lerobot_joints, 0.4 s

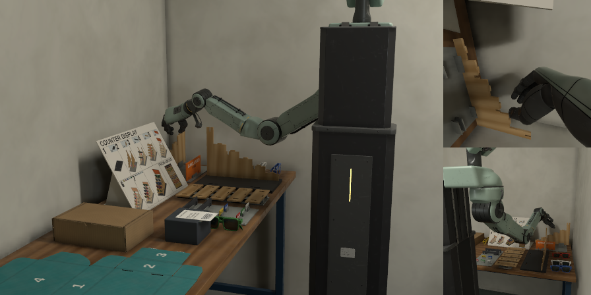R joints -77 51 65 -14 -57 -45, 348 815 196, 70 24 -67, -28 96 5, 20, tips 19 36 148, 30 75 150, 8 75 149, -13 48 79. Torso joints 562. Base. Camera -1967 -140 656, 93 30 -21, 30 -95 -1
{"j1.pos": -76.6, "j2.pos": 50.5, "j3.pos": 64.6, "j4.pos": -13.8, "j5.pos": -57.0, "j6.pos": -44.6, "grip.pos": 17, "thumb_x.pos": 19.5, "thumb_y.pos": 36.5, "thumb_z.pos": 148.4, "index_x.pos": 30.2, "index_y.pos": 75.4, "index_z.pos": 150.3, "middle_x.pos": 8.4, "middle_y.pos": 75.4, "middle_z.pos": 149.5, "ring_x.pos": -13.5, "ring_y.pos": 48.1, "ring_z.pos": 79.5, "t1.pos": 562.4, "forward.pos": 0.0, "left.pos": 0.0, "turn_left.pos": 0.0}

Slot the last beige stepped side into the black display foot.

{"j1.pos": -78.4, "j2.pos": 58.4, "j3.pos": 43.7, "j4.pos": -31.3, "j5.pos": -49.7, "j6.pos": -23.4, "grip.pos": 17, "thumb_x.pos": 19.6, "thumb_y.pos": 36.5, "thumb_z.pos": 148.5, "index_x.pos": 30.2, "index_y.pos": 75.5, "index_z.pos": 150.2, "middle_x.pos": 8.4, "middle_y.pos": 75.4, "middle_z.pos": 149.5, "ring_x.pos": -13.5, "ring_y.pos": 48.1, "ring_z.pos": 79.5, "t1.pos": 562.3, "forward.pos": 0.0, "left.pos": 0.0, "turn_left.pos": 0.0}
